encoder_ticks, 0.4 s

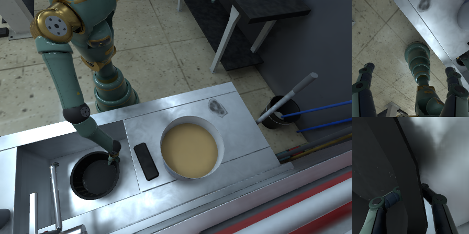R joints 42 40 -112 45 -110 33 137, 267 -385 589, -7 -28 -96, 22 93 -29, 0, tips 0 -4 95, 0 3 95. L joints 139 13 -131 39 -42 109 -72, 465 154 1270, 0 0 -100, 0 -100 0, 83, tips 0 50 96, 0 -49 97. Torso joints 399. Camera 578 -457 1558, -12 45 -89, 90 43 9
2530,2500,777,2556,798,2425,3605,0,0,-4,95,0,3,95,3635,2198,562,2497,1566,3288,1230,83,0,50,96,0,-49,97,399

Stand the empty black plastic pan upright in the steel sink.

2531,2501,777,2557,797,2426,3606,2,0,-9,95,0,6,96,3635,2198,562,2497,1566,3288,1230,83,0,50,96,0,-49,97,399
